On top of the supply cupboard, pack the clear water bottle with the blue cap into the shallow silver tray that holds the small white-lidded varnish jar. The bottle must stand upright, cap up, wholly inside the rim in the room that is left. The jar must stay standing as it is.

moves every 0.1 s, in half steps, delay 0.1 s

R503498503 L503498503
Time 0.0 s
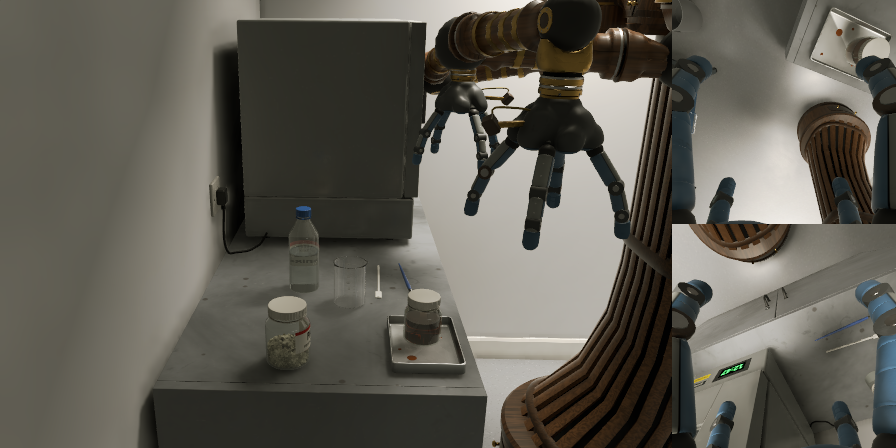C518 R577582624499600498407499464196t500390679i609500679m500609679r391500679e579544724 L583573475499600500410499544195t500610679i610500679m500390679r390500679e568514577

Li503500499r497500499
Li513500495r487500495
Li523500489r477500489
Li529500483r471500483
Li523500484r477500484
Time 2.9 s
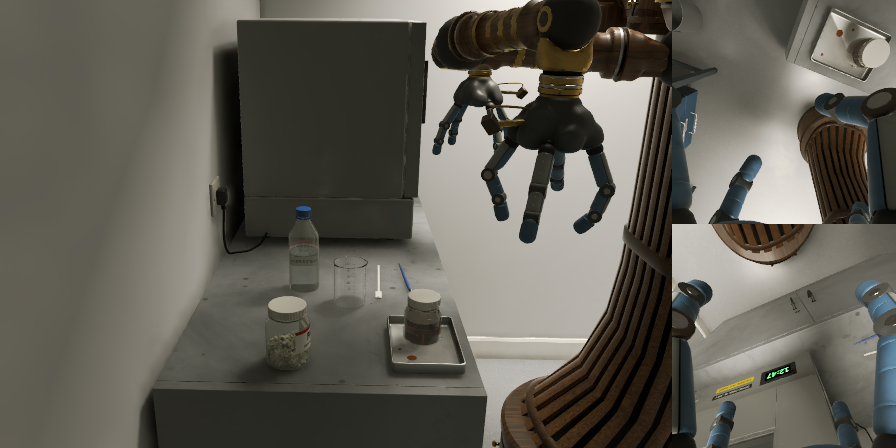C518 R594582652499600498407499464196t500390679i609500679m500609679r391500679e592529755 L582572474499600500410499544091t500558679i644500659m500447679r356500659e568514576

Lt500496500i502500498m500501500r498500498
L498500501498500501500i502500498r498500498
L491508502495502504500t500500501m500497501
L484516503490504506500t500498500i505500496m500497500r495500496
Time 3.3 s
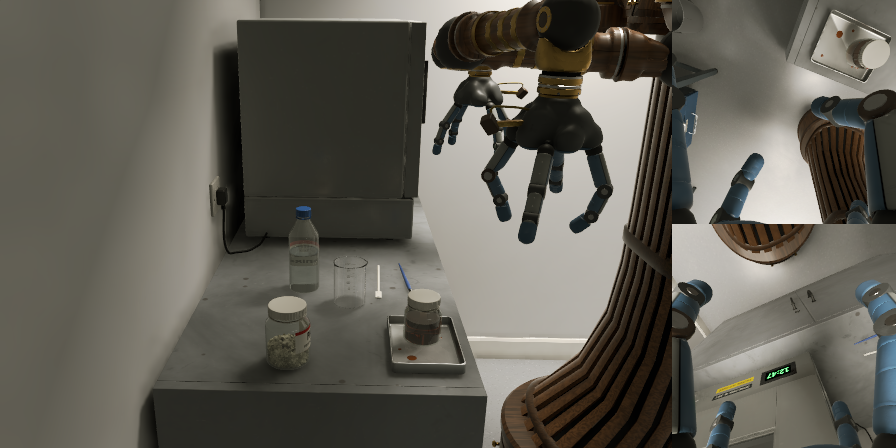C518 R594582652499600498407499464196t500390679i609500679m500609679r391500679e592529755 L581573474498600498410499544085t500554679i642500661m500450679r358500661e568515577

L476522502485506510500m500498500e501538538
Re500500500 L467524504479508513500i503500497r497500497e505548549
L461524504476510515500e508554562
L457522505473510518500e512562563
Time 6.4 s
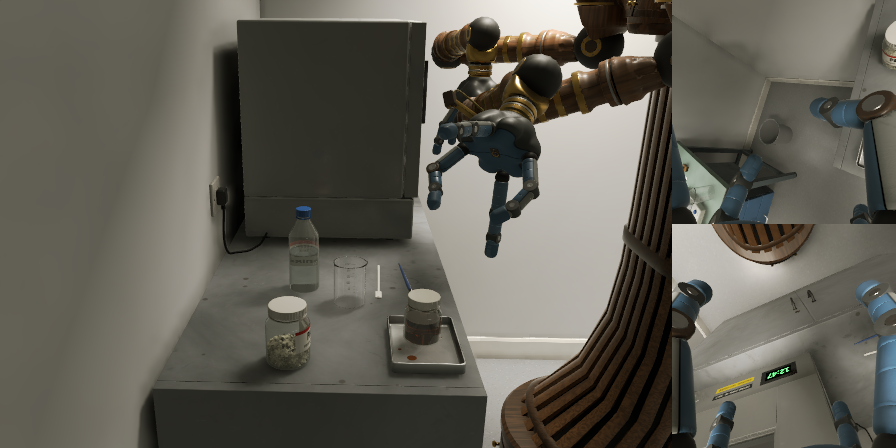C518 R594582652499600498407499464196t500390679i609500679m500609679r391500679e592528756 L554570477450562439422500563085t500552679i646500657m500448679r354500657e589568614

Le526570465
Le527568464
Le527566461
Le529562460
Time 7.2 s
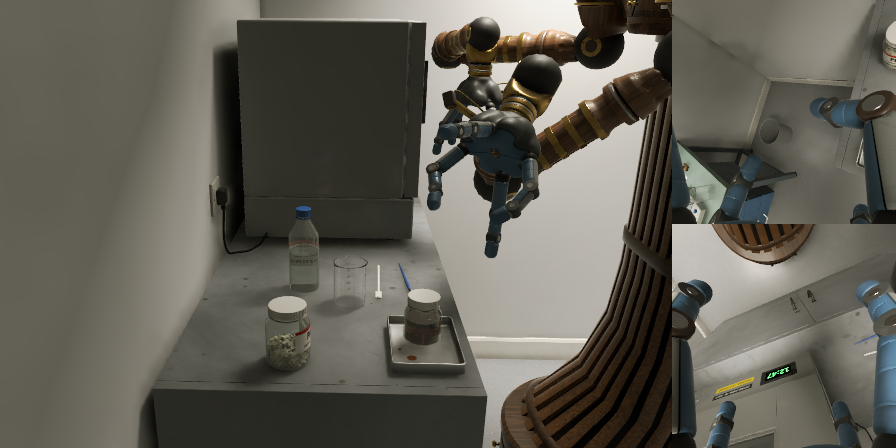C518 R594582652499600498407499464196t500390679i609500679m500609679r391500679e592528756 L554570477451562439422500563085t500552679i646500657m500448679r354500657e601595596

Le529544454
Le529540454
Le529538454
Le529534454
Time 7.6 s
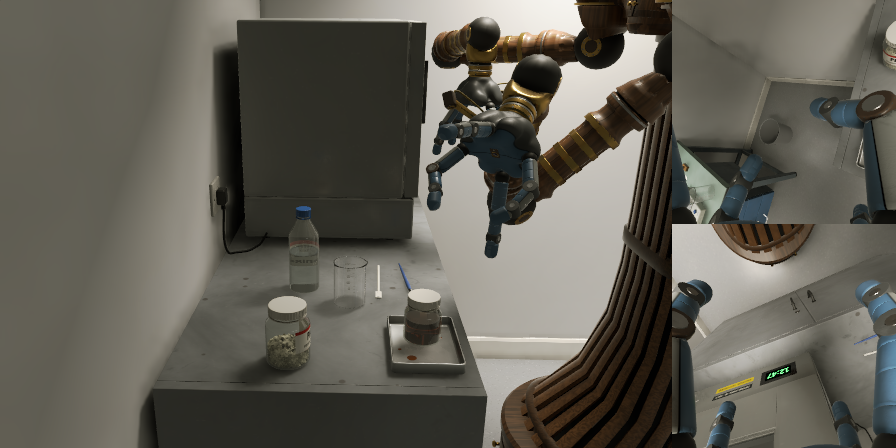C518 R594582652499600498407499464196t500390679i609500679m500609679r391500679e592528756 L554570477451562439422500563085t500552679i646500657m500448679r354500657e607604586

Le529532457
Le529528457
Le529526457
Le527522458
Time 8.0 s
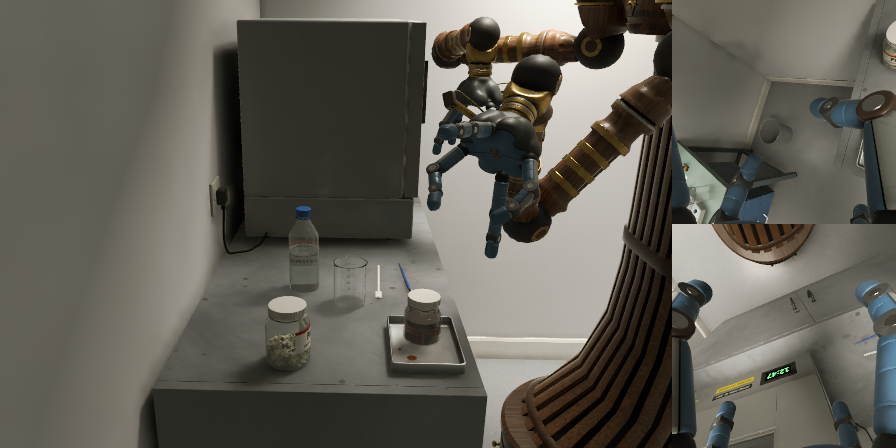C518 R593582652499600498407499464196t500390679i609500679m500609679r391500679e592528756 L554570477451562439422500563085t500552679i646500657m500448679r354500657e613610576

Le524520461
Le524518461
Le523516462
Le521514463
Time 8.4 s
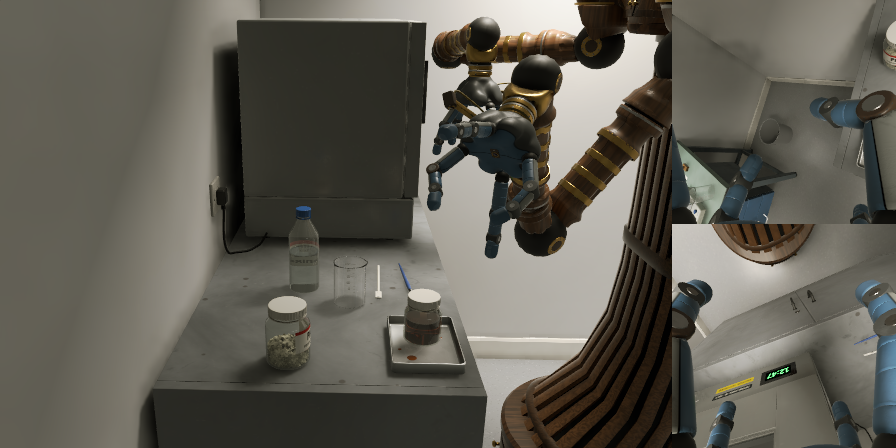C518 R594582652499600498407499464196t500390679i609500679m500609679r391500679e592528756 L554570477451562439422500563085t500552679i646500657m500448679r354500657e618613567

Le519512470
hold
hold
hold
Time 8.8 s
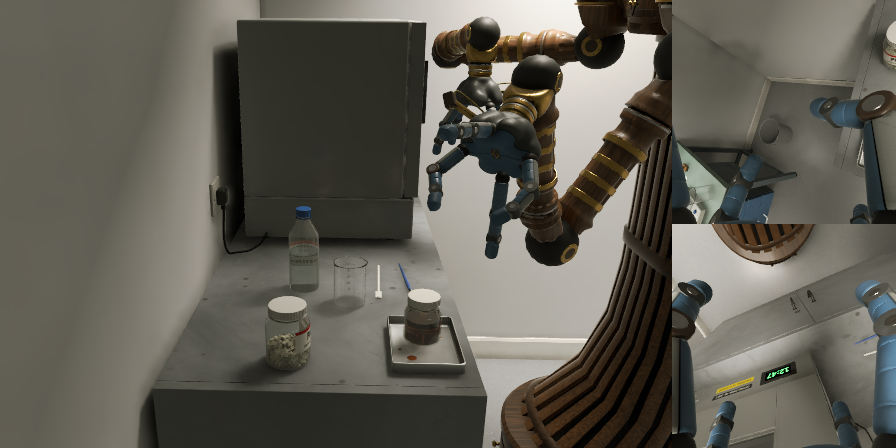C518 R594582652499600498407499464196t500390679i609500679m500609679r391500679e592528756 L554570476450562439423500563085t500552679i646500657m500448679r354500657e621615563

L494500521500506500500
L484504543498510501500
L474506562498514501500
L468508574500516500500
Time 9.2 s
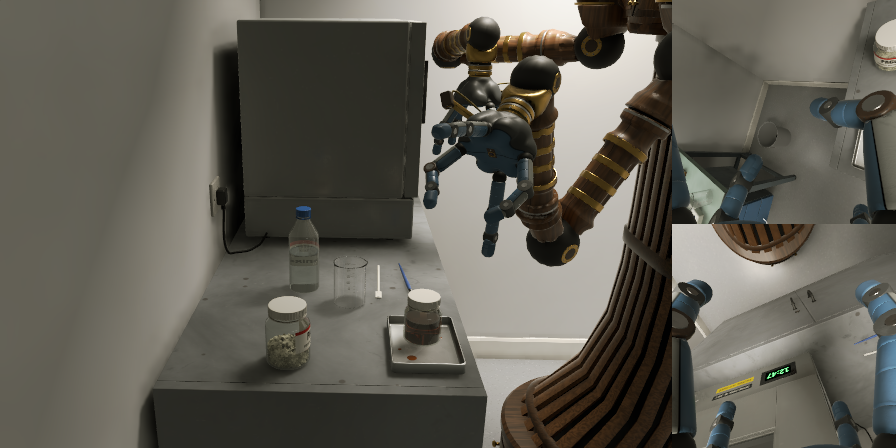C518 R593582652499600498407499464196t500390679i609500679m500609679r391500679e592528756 L551571483447561441426500567085t500552679i646500657m500448679r354500657e623617566

L465510585500520500500
L465512588500522500500
L464512591501520502500
L464512591501520502500
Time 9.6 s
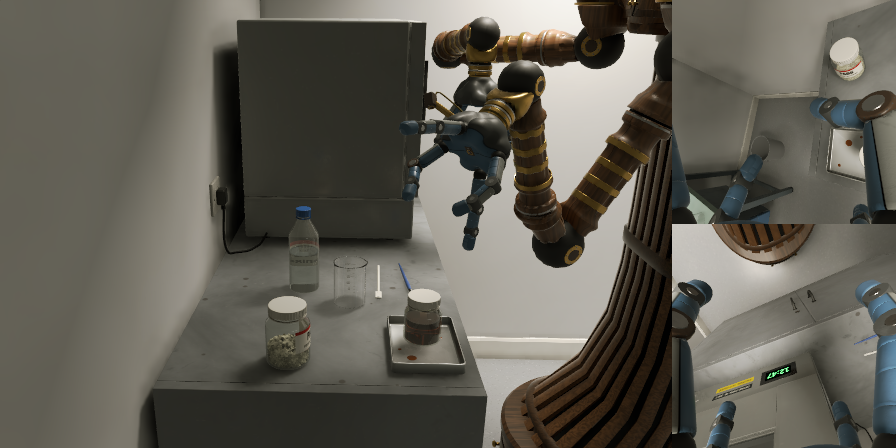C518 R593582652499600498407499464196t500390679i609500679m500609679r391500679e592528755 L543573501439561449436500577085t500552679i646500657m500448679r354500657e628619571

L463512589500522503500
L463514589498522501500
L463516589500522500500
L465514588501522502500
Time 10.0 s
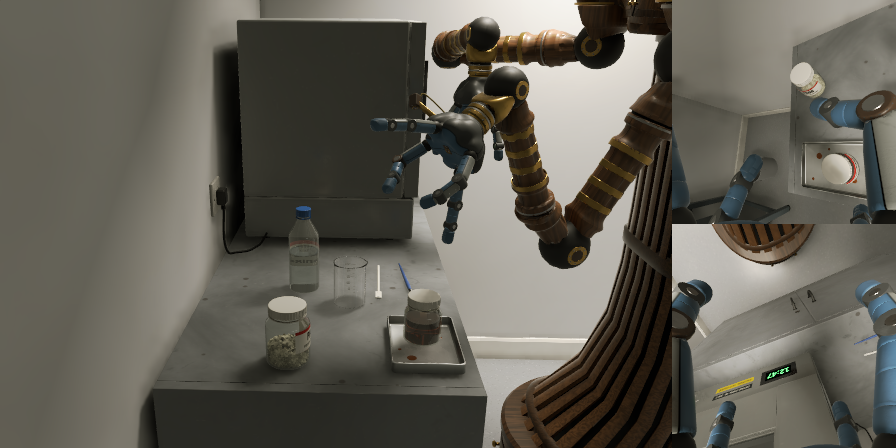C518 R594582652499600498407499464196t500390679i609500679m500609679r391500679e592528756 L534576522431560459449501586085t500552679i646500657m500448679r354500657e633622575

L465516588501522502500
L465516588500522500500
L465516588500522500500
L463518589501522502500
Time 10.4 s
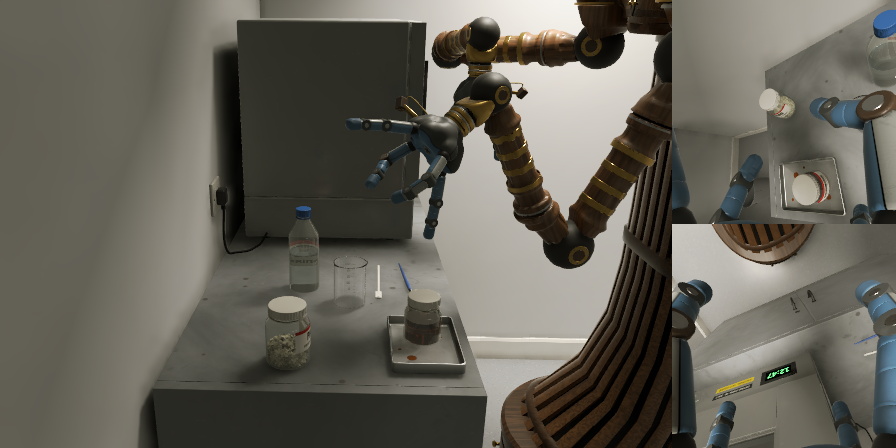C518 R594582652499600498407499464196t500390679i609500679m500609679r391500679e592528756 L526580542426560471464501593085t500552679i646500657m500448679r354500657e636623579

L463520586500520503500
L463522586500520503500
L463524584501520502500
L462524582501520502500
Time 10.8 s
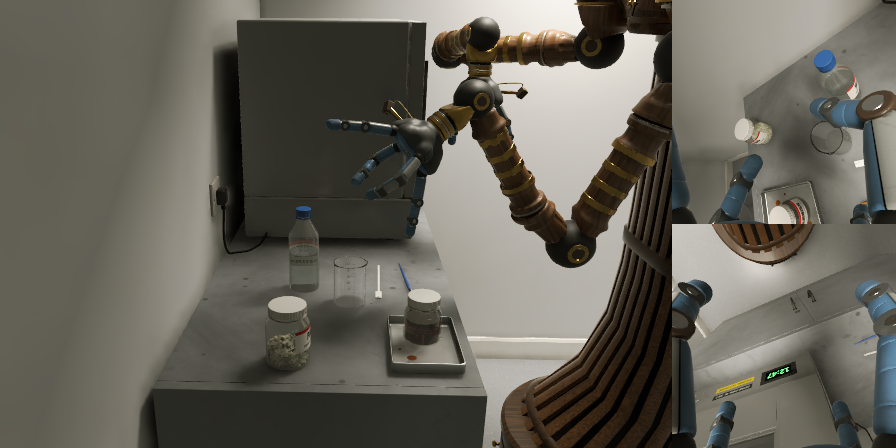C518 R594582652499600498407499464196t500390679i609500679m500609679r391500679e592528756 L517585562421559482478500598085t500552679i646500657m500448679r354500657e639623582

L466522568
L472522553500504500500
L479520537
L484516521
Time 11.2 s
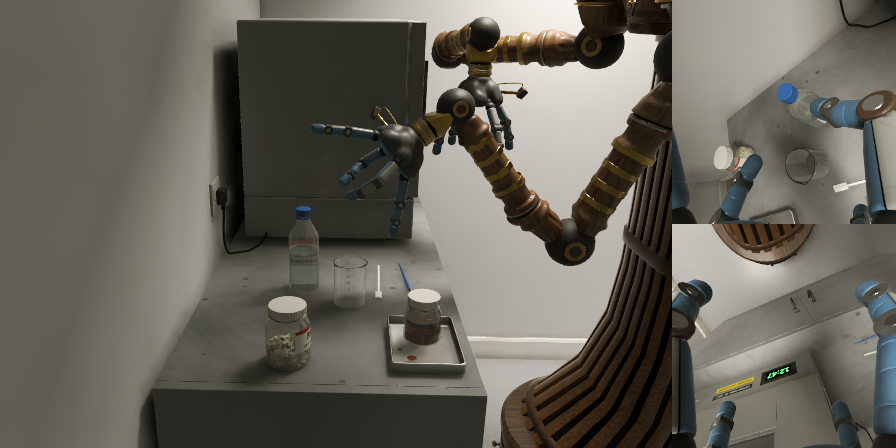C518 R593582652499600498407499464196t500390679i609500679m500609679r391500679e592528756 L509590576420559487485501599085t500552679i646500657m500448679r354500657e638623584

L492506509
hold
hold
L503500497
hold
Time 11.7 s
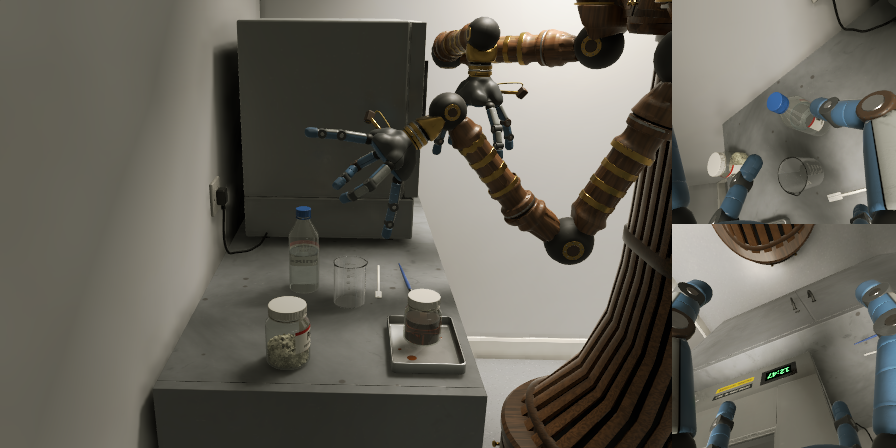C518 R594582652499600498407499464196t500390679i609500679m500609679r391500679e592528756 L508592579420559487485500599085t500552679i646500657m500448679r354500657e638623584

hold
L490506495t500494500m500505500
L478516493500500503500t500489500m500511500
L464524491t500488500m500512500
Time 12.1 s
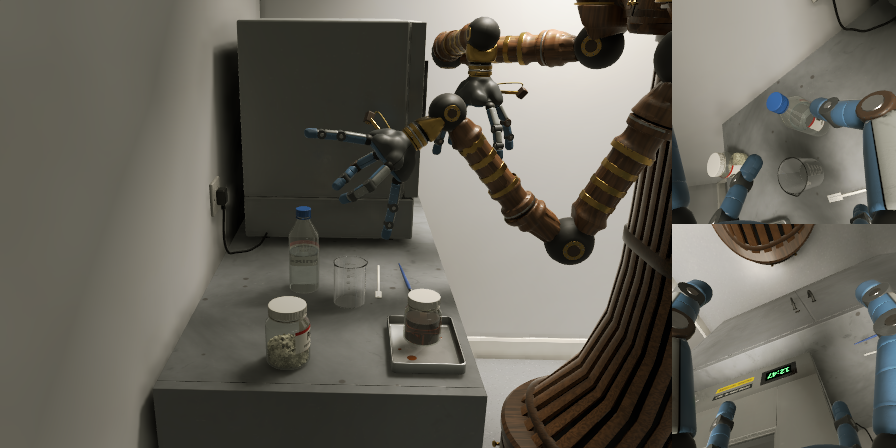C518 R594582652499600498407498464196t500390679i609500679m500609679r391500679e592528756 L506593578420559487485500599079t500549679i646500657m500450679r354500657e638623584

L457530489501500504500t500488500m500512500
L450534487500500506500t500497499i499500501m500504499r501500501
L447536487t500489496i495500505m500516494r505500505
L453532491t500498500i500500501m500504500r500500501
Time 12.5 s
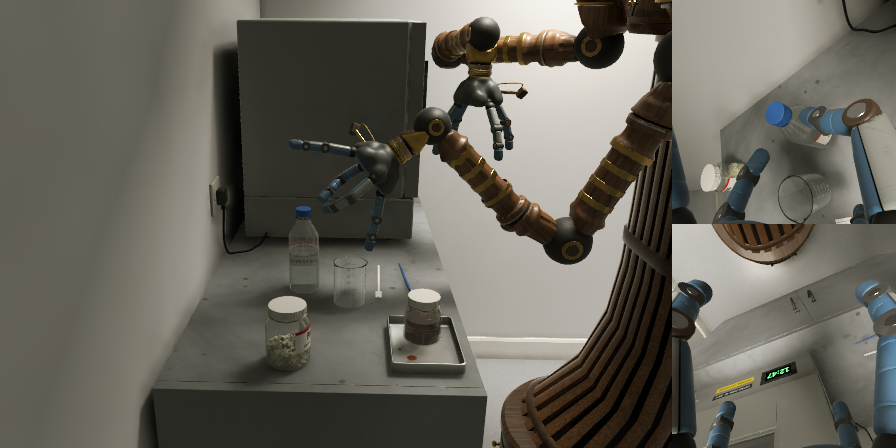C518 R593582652499600498407499464196t500390679i609500679m500609679r391500679e592528756 L495601576419557487485500599056t500537678i646500658m500462678r354500658e636622584

L464524491t500493498i498500502m500509497r502500502
L478516495t500503502i502500498m500495503r498500498
L487508498t500497499i500500499m500505499r500500499
L494502500t500490496i497500502m500514494r503500502
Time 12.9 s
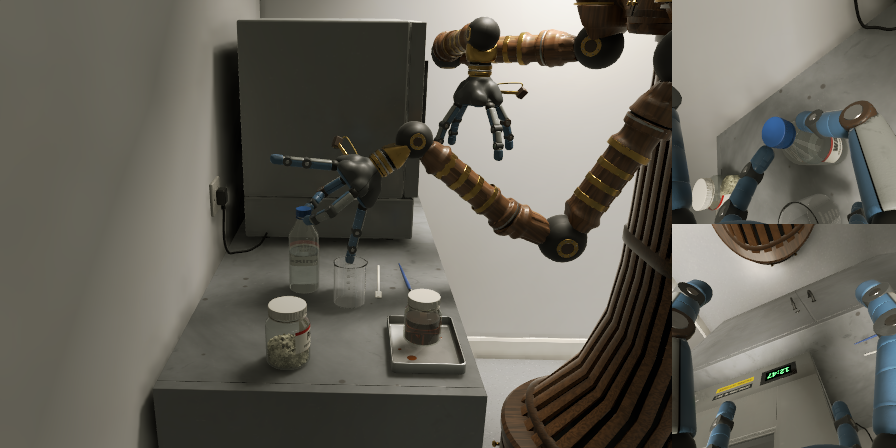C518 R593583652499600498407499464196t500390679i609500679m500609679r391500679e592528756 L488606575419557487485500599045t500533677i644500660m500468677r356500660e634621584

L499500498t500502501i504500496m500497501r496500496
L502498499i505500496r495500496
Li509500492m500488505r491500492
Li505500496m500495502r495500496
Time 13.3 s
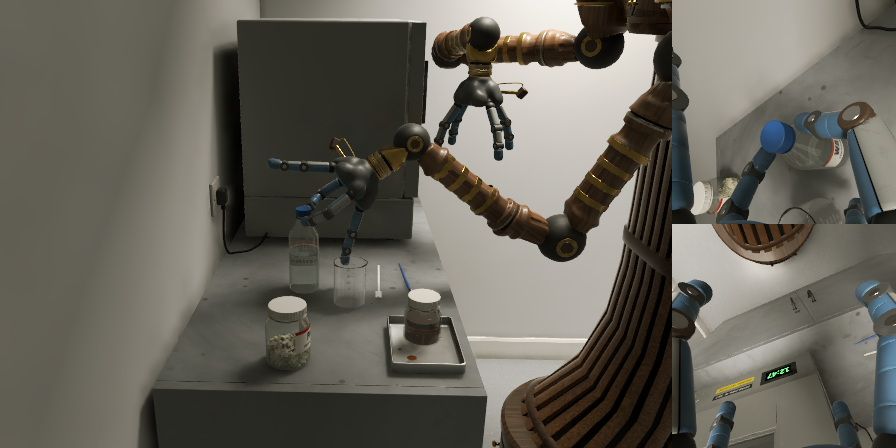C518 R594582652499600498407499464196t500390679i609500679m500609679r391500679e592528756 L487606575418556487485500599046t500533678i643500661m500468677r357500661e634621584

hold
Lt500496500m500504500
hold
Lt500496500m500505500
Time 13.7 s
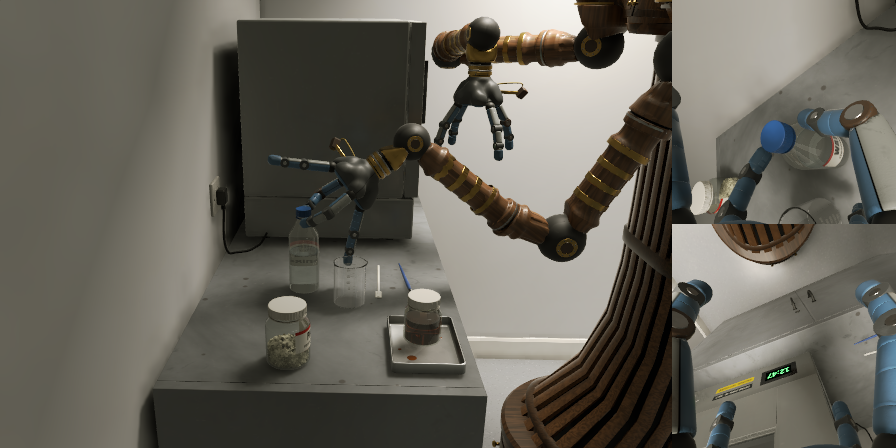C518 R594582652499600498407499464196t500390679i609500679m500609679r391500679e592528756 L487606575418556487485500599046t500533679i644500659m500467679r356500659e634621584

Lt500496500m500505500
Lt500496500m500505500
Lt500496500m500505500
Lt500496500m500505500
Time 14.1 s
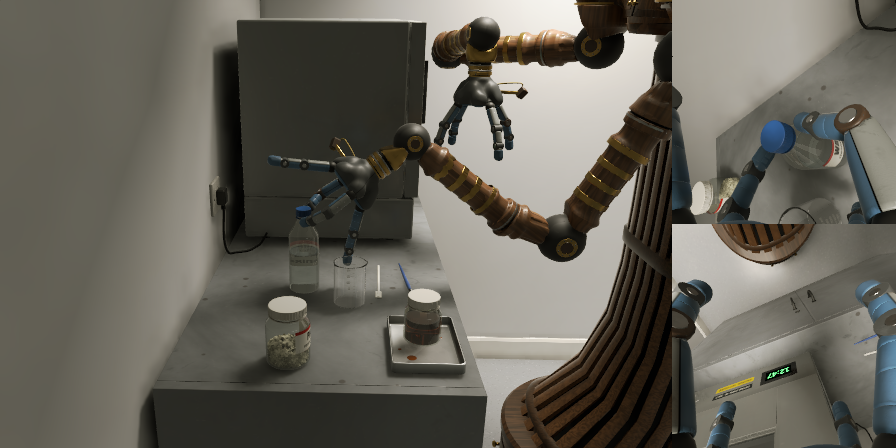C518 R594582652499600498407499464196t500390679i609500679m500609679r391500679e592528756 L487606575418556487485500599036t500527679i644500659m500472679r356500659e634621584

Lt500496500m500505500
Lt500496500m500505500
Lt500496500m500505500
Lt500499500m500502499
